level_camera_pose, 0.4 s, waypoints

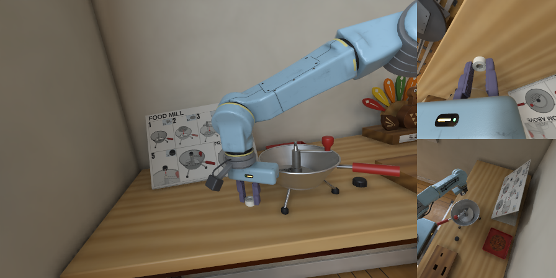R 44 263 394, 0 100 1, -86 -1 52, 23. Camera 338, -4 26 96, 99 17 0
R511566349500600501414499552023

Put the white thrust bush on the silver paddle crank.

R519546353499600500400499509014
